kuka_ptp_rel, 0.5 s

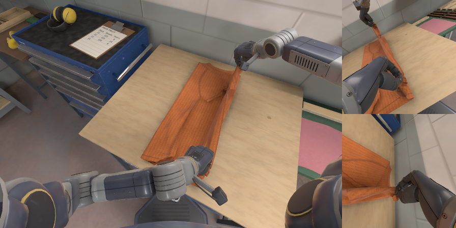R joints 48 94 -107 71 82 -33 -7, 669 -318 302, 23 -30 -93, 85 53 5, 0, tips 18 49 121, 18 62 127, 4 53 124, -12 50 122, -27 51 110. L joints 21 19 -99 121 -4 -82 57, 234 -121 226, -11 -25 -96, -85 53 -4, 0, tips 16 -46 121, 16 -60 126, 4 -57 125, -13 -52 122, -28 -53 109. Torso joints 660. Base. Head 0 57. Camera 103 -2 775, 54 0 -84, 0 -100 0

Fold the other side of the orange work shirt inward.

R: PTP_REL {A1 10.44, A2 -0.33, A3 -0.94, A4 4.21, A5 -0.62, A6 2.83, A7 0.31}
L: PTP_REL {A1 -29.50, A2 3.77, A3 17.19, A4 -7.23, A5 -5.60, A6 -6.64, A7 8.27}
